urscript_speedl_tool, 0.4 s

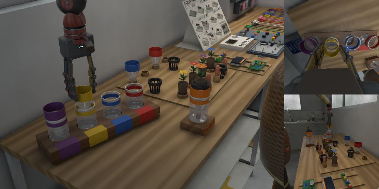R -200 439 866, 0 100 0, 79 1 62, 56. Base. Camera 614, -1 47 88, 100 3 0

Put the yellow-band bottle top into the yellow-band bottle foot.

speedl(in_tool([-0.001, 0.000, 0.051, 0.00, 0.00, 0.00]), a=5)
rq_move(152)
set_base([0.000, 0.000, 0.000])
